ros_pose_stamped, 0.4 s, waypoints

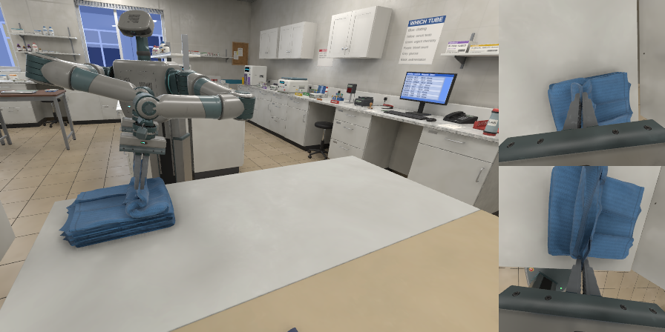R 435 156 180, 12 -17 -98, 57 -80 21, 5. L 627 291 179, 12 -17 -98, 56 -80 20, 5. Base. Camera 1264 762 555, -91 -15 -38, -18 98 4
right_pose: {position: {x: 0.4348, y: 0.1560, z: 0.1798}, orientation: {x: 0.947, y: 0.303, z: 0.029, w: 0.102}}
right_gripper: {position: 0.0047}
left_pose: {position: {x: 0.6272, y: 0.2910, z: 0.1790}, orientation: {x: 0.948, y: 0.300, z: 0.032, w: 0.098}}
left_gripper: {position: 0.0049}
base: {forward: 0.0000, left: 0.0000, turn_left: 0.000}

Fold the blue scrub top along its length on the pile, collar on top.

right_pose: {position: {x: 0.4204, y: 0.1767, z: 0.1802}, orientation: {x: 0.947, y: 0.303, z: 0.029, w: 0.100}}
right_gripper: {position: 0.0043}
left_pose: {position: {x: 0.6125, y: 0.3121, z: 0.1792}, orientation: {x: 0.948, y: 0.301, z: 0.032, w: 0.096}}
left_gripper: {position: 0.0043}
base: {forward: 0.0117, left: -0.0161, turn_left: 0.000}
